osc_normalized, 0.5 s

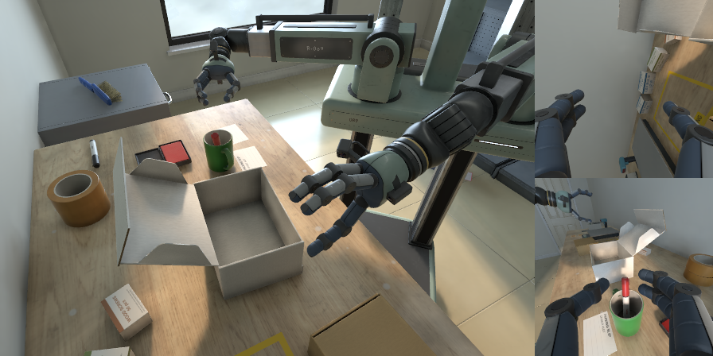R 266 -561 195, 91 33 -26, 34 -94 0, 40, tips 0 -29 146, 12 28 147, -12 28 147. L 690 -213 283, 75 -61 -25, -22 13 -97, 109, tips 0 64 146, 12 -62 147, -12 -62 147. Camera 977 -175 619, -71 -24 -67, -32 95 -1

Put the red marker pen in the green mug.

done
